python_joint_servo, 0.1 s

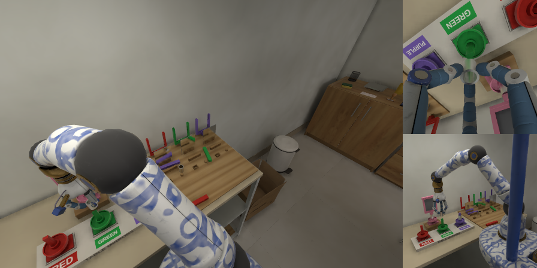R joints -33 30 -6 90 3 60 -3, 496 239 1037, 0 0 -100, 87 49 0, 22, tips 0 -19 145, 17 9 146, -16 9 146. Torso joints 584. Base. Camera 9 101 1618, 62 -45 -65, -59 -81 0
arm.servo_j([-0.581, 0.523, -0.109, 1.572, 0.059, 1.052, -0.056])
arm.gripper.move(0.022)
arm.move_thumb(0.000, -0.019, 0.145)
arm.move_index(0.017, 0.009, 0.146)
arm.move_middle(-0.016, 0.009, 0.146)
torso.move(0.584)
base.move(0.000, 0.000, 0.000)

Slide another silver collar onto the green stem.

arm.servo_j([-0.586, 0.514, -0.107, 1.597, 0.061, 1.028, -0.053])
arm.gripper.move(0.007)
arm.move_thumb(0.000, -0.013, 0.142)
arm.move_index(0.008, 0.003, 0.142)
arm.move_middle(-0.008, 0.004, 0.142)
